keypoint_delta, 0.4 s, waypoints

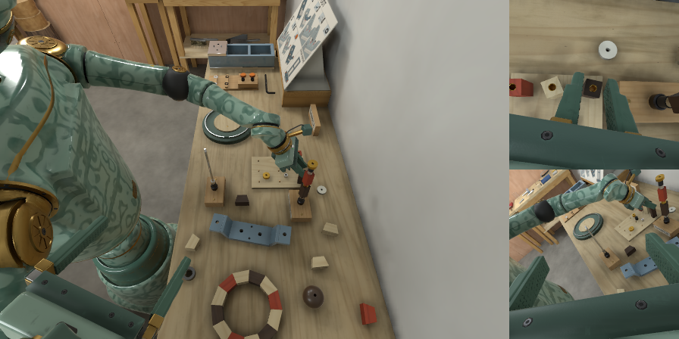R -147 313 103, 26 33 91, 89 28 -36, 110. L 154 624 456, 60 80 -9, -16 0 -99, 25. Base. Camera 705, 0 81 59, 100 0 0

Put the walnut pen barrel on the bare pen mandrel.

R500500500 L501521499501499500501499500 B500500500
